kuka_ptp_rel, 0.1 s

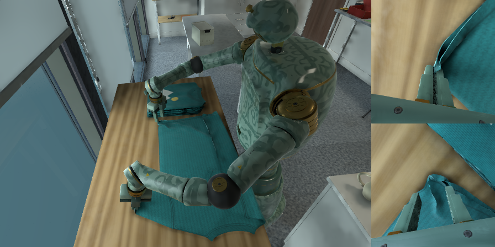R joints 70 29 -68 79 101 -112 -65, 550 -183 859, 0 0 -100, -56 -83 0, 40. L joints 75 39 -82 68 89 -79 -30, 619 312 831, 24 3 -97, -97 -9 -24, 3. Torso joints 318. Base. Camera 399 704 1617, 1 -74 -68, -100 3 -4

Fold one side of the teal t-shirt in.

R: PTP_REL {A1 0.36, A2 -0.03, A3 -0.35, A4 0.02, A5 0.29, A6 0.06, A7 4.27}
L: GRIP(4.7)
